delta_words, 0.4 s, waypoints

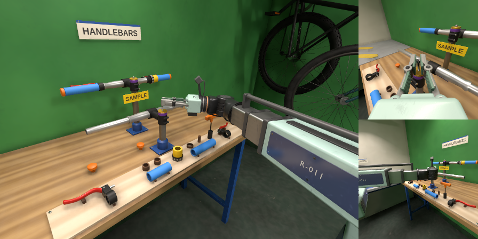R -46 229 660, -100 -3 2, 2 0 100, 9. Base. Camera 1242, 1 42 91, 100 -3 0

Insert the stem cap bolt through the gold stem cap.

R left 1 down 12 tipaway 0 close 9 B500500500
